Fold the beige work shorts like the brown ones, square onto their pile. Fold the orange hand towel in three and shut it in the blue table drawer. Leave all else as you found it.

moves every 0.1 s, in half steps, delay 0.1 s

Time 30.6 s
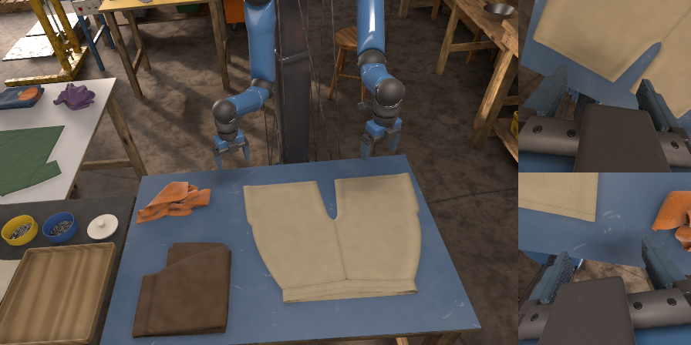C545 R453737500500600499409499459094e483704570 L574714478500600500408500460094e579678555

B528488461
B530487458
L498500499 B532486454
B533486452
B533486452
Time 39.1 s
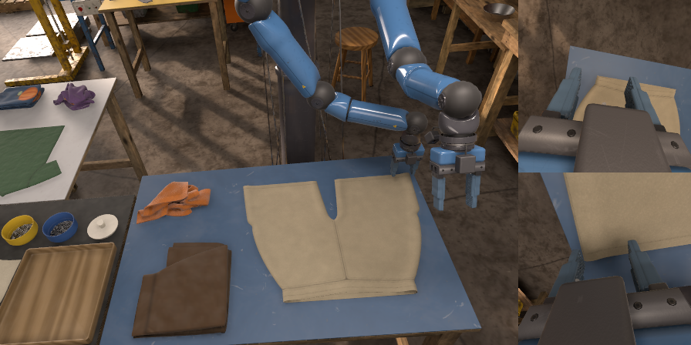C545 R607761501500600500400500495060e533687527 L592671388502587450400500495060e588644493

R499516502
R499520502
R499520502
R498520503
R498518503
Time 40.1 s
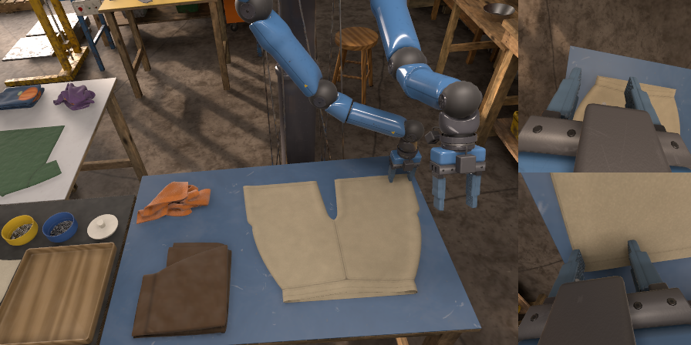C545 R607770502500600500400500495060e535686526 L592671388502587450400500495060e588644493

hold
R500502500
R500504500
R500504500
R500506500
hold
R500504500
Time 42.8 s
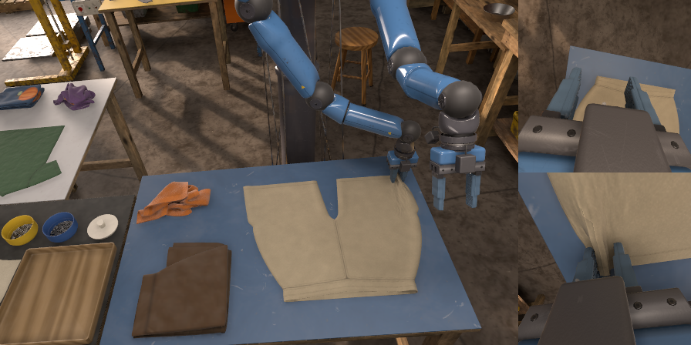C545 R604770501500600500400500495025e532688527 L592671388502587450400500495060e588644493

R490508500
R488508499500500500491
R483508500500500500491
R483508500499500502494
R487506501499500502494
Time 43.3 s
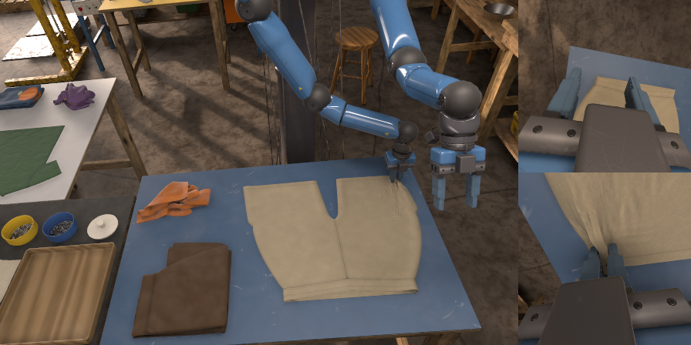C545 R602770501500600500400500495010e529690527 L592671388502587450400500495060e588644493

R494506501502500501495
R497508501502500501495
R497508501500500500495
hold
hold
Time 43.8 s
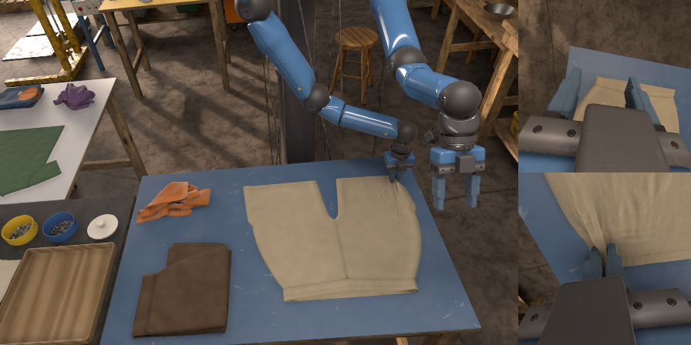C545 R601770501500600500400500494009e529690527 L592671388502587450400500495060e588644493

R496494499499500497500
R490486500502500494500
R487482498501502491500
R485480497500502493500
R484476499500500493500
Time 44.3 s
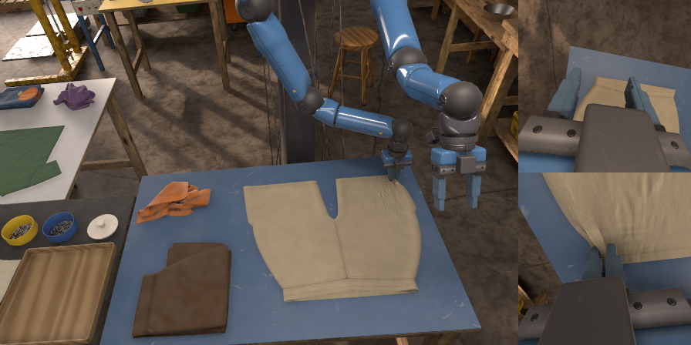C545 R599766501506600500400506495008e522694529 L592671388502587450400500495060e588644493

R484474499501500491500
R483476496500500490500
R482476495500500490500
R481474496501500488500
R479472495502500487500
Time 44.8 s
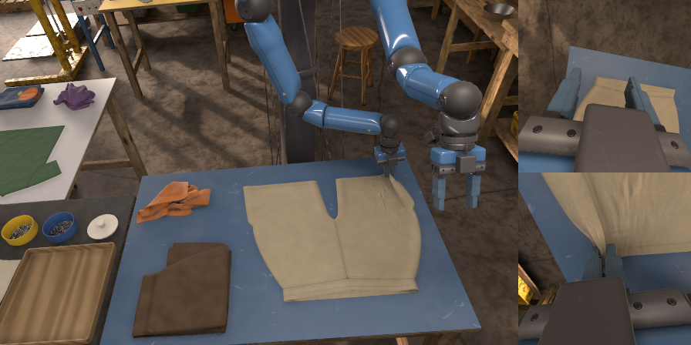C545 R595760500515599501401515495008e514698531 L592671388502587450400500495060e588644493

R474472492502500487500
R470470491500500486500
R468470490500500486500
R469470489500500486500
R467470487500500486500
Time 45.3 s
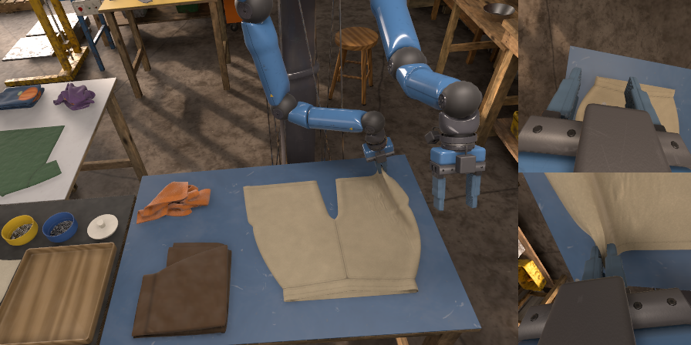C545 R587752498528596501404528495008e501702534 L592671388502587450400500495060e588644493

R466470486501500484500
R466472486503500485500
R466474486502500487500
R466476486500500486500
R466476486500502486500
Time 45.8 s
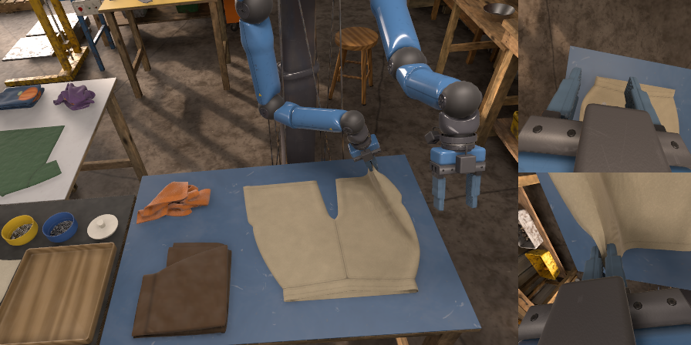C545 R576743493543590503410543495008e489704540 L592671388502587450400500495060e588644493

R467478487500502486500
R470480487502500487500
R470480487501500488500
R469480486499500487500
R467482487499500487500
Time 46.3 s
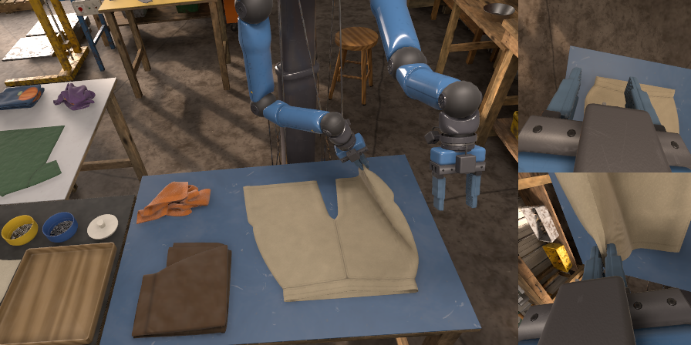C545 R568738490553585503415553496008e483705544 L592671388502587450400500495060e588644493

R469482486501500488500
R469484486502500487500
R469484486502500487500
R470484487501500488500
R470486487501500488500
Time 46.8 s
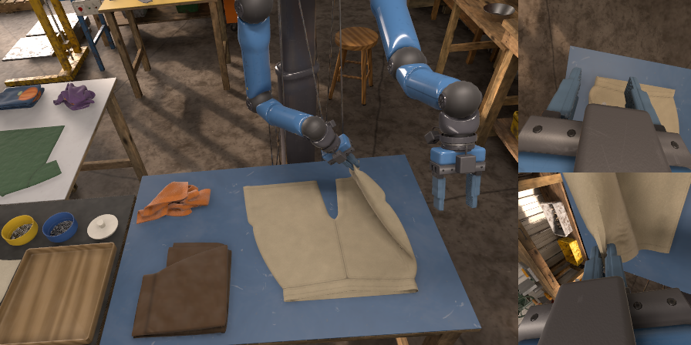C545 R559733486564577504423564496008e480704549 L592671388502587450400500495060e588644493

R470486484501500488500
R469486486499500487500
R469488486500500486500
R471490485501500488500
R482494490502500494500
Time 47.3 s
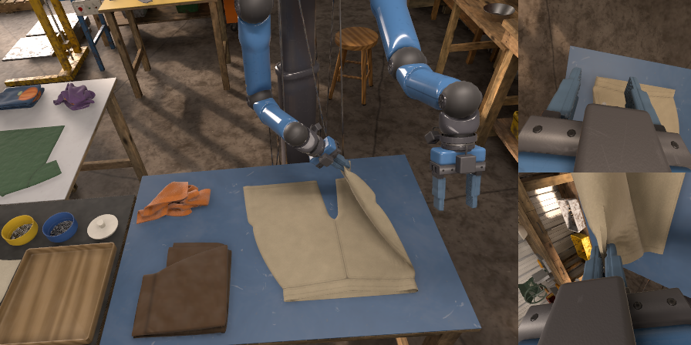C545 R551730482573568504432573497008e479704553 L592671388502587450400500495060e588644493

hold
R500498500
hold
hold
hold
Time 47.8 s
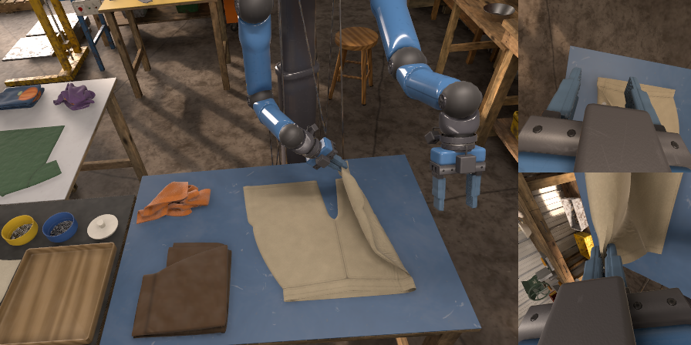C545 R549729481574567504433574497008e480704553 L592671388502587450400500495060e588644493

hold
hold
hold
hold
hold
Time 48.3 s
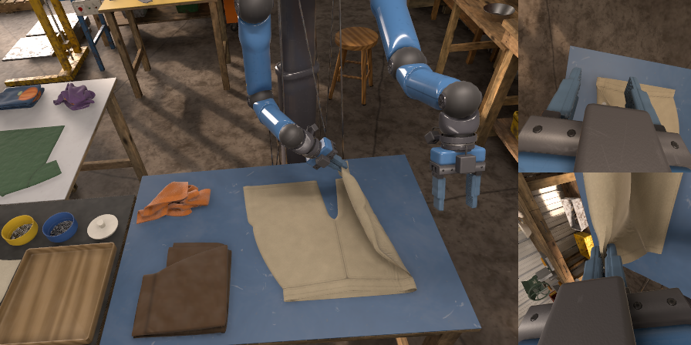C545 R549729481574567504433574497008e480704553 L592671388502587450400500495060e588644493

hold
hold
hold
hold
hold
hold
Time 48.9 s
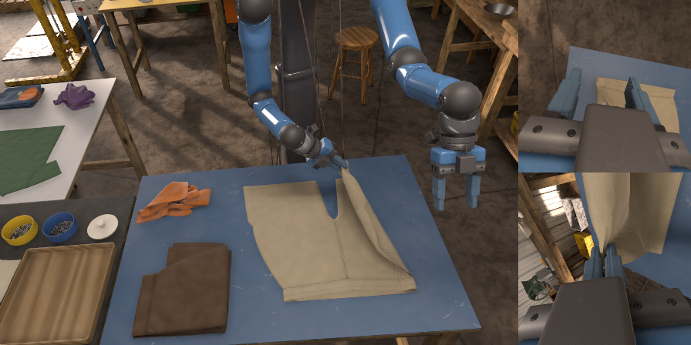C545 R549729481574567504433574497008e480704553 L592671388502587450400500495060e588644493

L495524504
L490552508
L489562509
L490560508501500498500
L490560508
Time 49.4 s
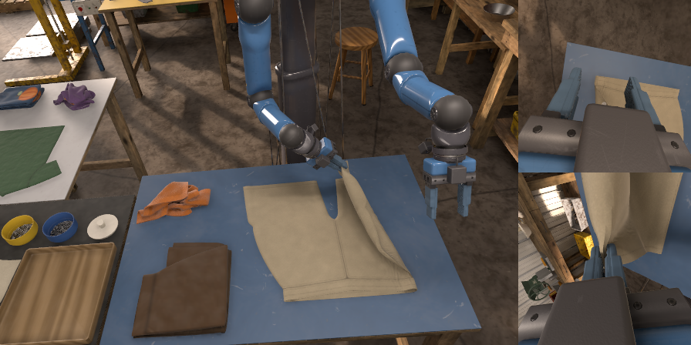C545 R549729481574567504433574497008e480704553 L590683390503587451400500495060e587651496

L490560508
L489560509502500501500
L489560509
L492560509
L492560509
